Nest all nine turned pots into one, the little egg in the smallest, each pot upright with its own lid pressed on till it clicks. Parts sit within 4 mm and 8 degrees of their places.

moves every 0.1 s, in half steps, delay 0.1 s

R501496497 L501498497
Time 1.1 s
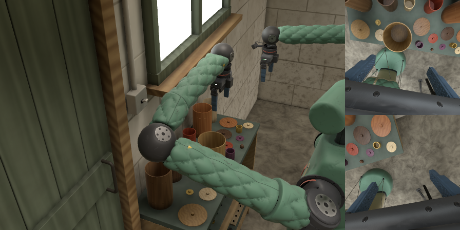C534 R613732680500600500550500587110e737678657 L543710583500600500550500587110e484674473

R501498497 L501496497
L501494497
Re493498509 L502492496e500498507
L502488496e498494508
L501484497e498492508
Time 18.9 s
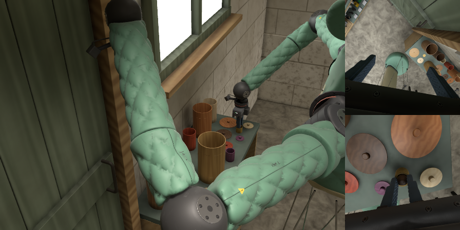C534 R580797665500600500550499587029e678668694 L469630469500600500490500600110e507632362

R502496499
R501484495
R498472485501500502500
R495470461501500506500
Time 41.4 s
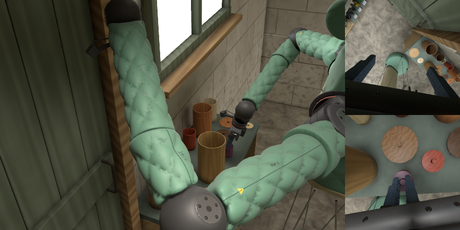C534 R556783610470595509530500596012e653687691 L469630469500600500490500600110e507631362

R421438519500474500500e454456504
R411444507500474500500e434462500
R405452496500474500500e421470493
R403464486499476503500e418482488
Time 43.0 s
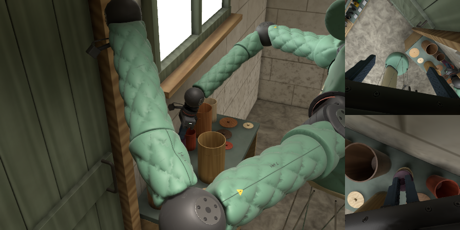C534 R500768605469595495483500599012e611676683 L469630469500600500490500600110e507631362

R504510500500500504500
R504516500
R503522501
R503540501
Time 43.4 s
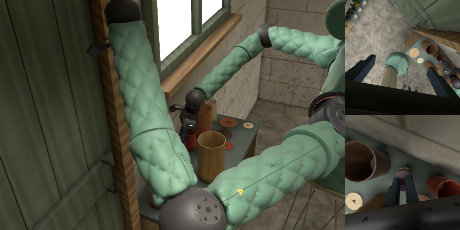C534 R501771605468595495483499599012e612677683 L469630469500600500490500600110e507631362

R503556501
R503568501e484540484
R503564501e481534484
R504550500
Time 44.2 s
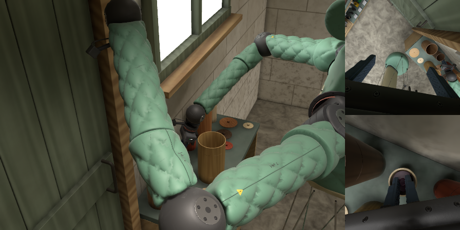C534 R500790605468594495483499598012e610688680 L469630469500600500490500600110e507631362

hold
R503500501500500500510
R503500501500500500507
hold
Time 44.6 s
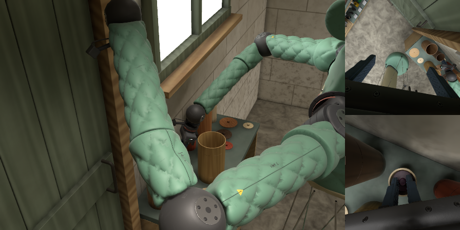C534 R500790605467594495483499599022e610688680 L469630469500600500490500600110e507631362

hold
R503496501
R503482501
R504464502
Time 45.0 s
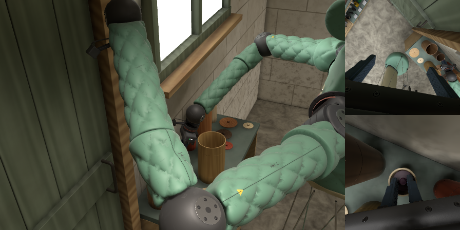C534 R501790605468594495483499599019e610688680 L469630469500600500490500600110e507631362

R512450512
R526448524e525468518
R547450544e549464527
R566456563e573466533
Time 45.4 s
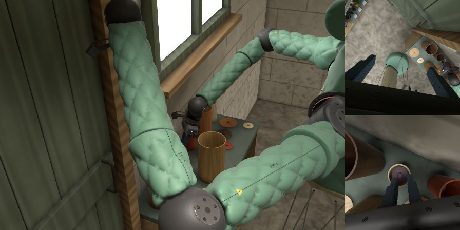C534 R504780608467594495483499599019e614683683 L469630469500600500490500600110e507631362

R584472571498504501500e592476533
R592486568
R596504564498506501500
R595514562499506503500
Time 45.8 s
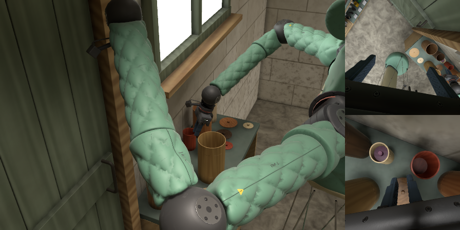C534 R521775623467594495485500599019e634676690 L469630469500600500490500600110e507631362

R595522562500506504500e602496514
R593524566500506504500
R592528568499506503500
R593530573499506503500
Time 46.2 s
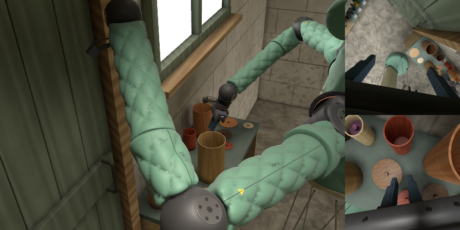C534 R541780636464593497489500599019e658676693 L469630469500600500490500600110e507631362

R589528570500504504500
R590528572499504505500e591490492
R588526569499506505500e585484491
R589528568500506504500e579486488
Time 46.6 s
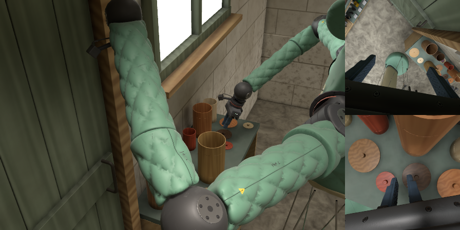C534 R559786651461592497493500600019e681674692 L469630469500600500490500600110e507631362

R588530566499504503500
R588530566499504503500
R585528561500506504500
R582526558500506504500
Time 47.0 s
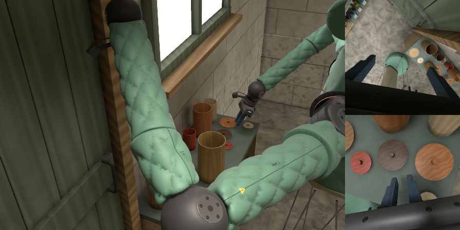C534 R578793665458591498496500600019e700671689 L469630469500600500490500600110e507631362

R567522551
R550516537501502502500
R536512525501502502500
R523508514
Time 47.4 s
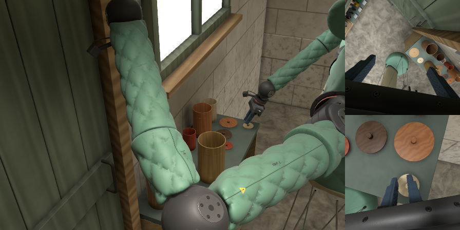C534 R591798675456590500499500600019e711668686 L469630469500600500490500600110e507631362

R510502506
hold
R502496499
hold
R501498497500500500510
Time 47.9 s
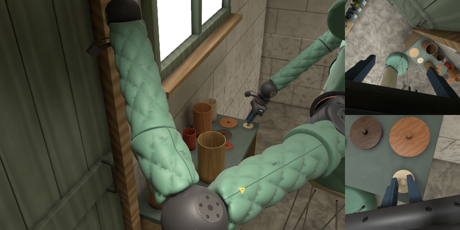C534 R593799676456590500499500600019e713668685 L469630469500600500490500600110e507631362

R501508497
R501516497
R501516497
R502512499
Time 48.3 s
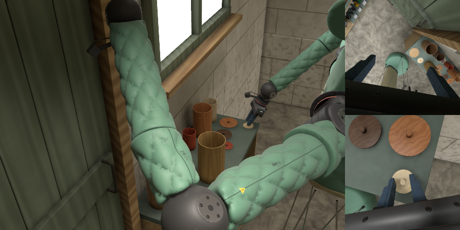C534 R593801676456590500499500600029e712668685 L469630469500600500490500600110e507631362

R502506499
hold
hold
hold
